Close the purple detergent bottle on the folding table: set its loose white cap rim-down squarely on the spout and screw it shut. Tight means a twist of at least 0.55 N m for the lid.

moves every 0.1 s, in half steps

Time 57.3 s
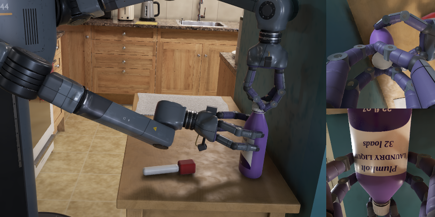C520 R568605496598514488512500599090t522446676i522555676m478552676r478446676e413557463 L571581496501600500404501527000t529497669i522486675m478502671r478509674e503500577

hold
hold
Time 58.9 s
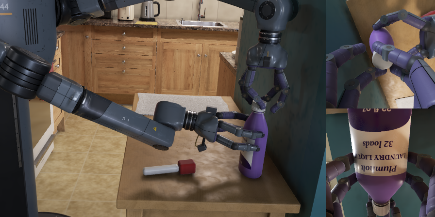C520 R568605496599513491509500600089t522446676i522555676m478552676r478446676e413556461 L571581496501600499405501530012t529494668i522463676m478504670r478529673e503500577

L498480499
L498470499
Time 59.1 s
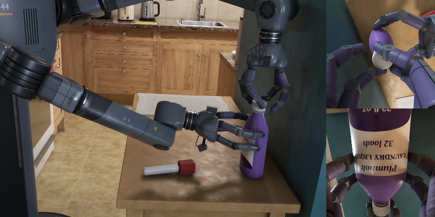C520 R569605496599513491509500600089t522446676i522555676m478552676r478446676e413556461 L571580496500600500405501530012t529494669i522463676m478504670r478529673e503499577

L498458499
L498452499
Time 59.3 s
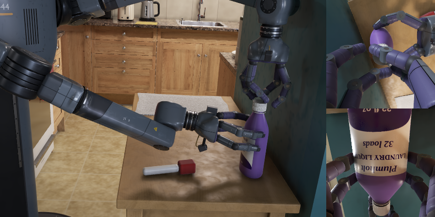C520 R569605496599513490510500600089t522446676i522555676m478551676r478446676e413556461 L571575496501600499404501530005t524487664i522463676m478518660r478531674e502498577

L497470500i500499500r500509501
Lr500507501
